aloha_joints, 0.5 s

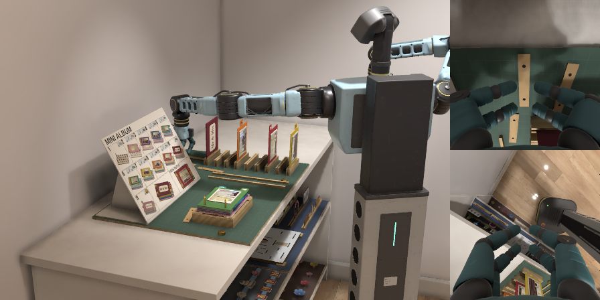R joints 131 40 -116 114 -61 80 56, 404 -128 1038, 0 0 -100, -99 -15 0, 12, tips 19 -14 131, 19 14 131, -19 14 131, -19 -15 131. L joints 74 69 -82 45 -89 81 -56, 451 635 857, 0 0 -100, 86 -51 0, 21, tips 19 19 109, 19 -18 109, -19 -19 109, -19 18 110. Torso joints 669. Base. Camera -1888 821 1669, 94 -14 -32, -15 -99 0
[1.288, 1.211, -1.432, 0.784, -1.550, 1.409, -0.970, 0.19, 0.019, 0.019, 0.109, 0.019, -0.018, 0.109, -0.019, -0.019, 0.109, -0.019, 0.018, 0.110, 2.292, 0.692, -2.033, 1.994, -1.066, 1.399, 0.979, 0.11, 0.019, -0.014, 0.131, 0.019, 0.014, 0.131, -0.019, 0.014, 0.131, -0.019, -0.015, 0.131, 0.669, 0.000, 0.000, 0.000]

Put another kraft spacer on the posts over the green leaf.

[1.206, 1.163, -1.435, 0.716, -1.513, 1.328, -0.999, 0.19, 0.019, 0.018, 0.109, 0.019, -0.018, 0.109, -0.019, -0.019, 0.109, -0.019, 0.018, 0.109, 2.292, 0.692, -2.033, 1.994, -1.066, 1.399, 0.979, 0.11, 0.019, -0.013, 0.131, 0.019, 0.013, 0.131, -0.019, 0.014, 0.131, -0.019, -0.015, 0.131, 0.669, 0.000, 0.000, 0.000]
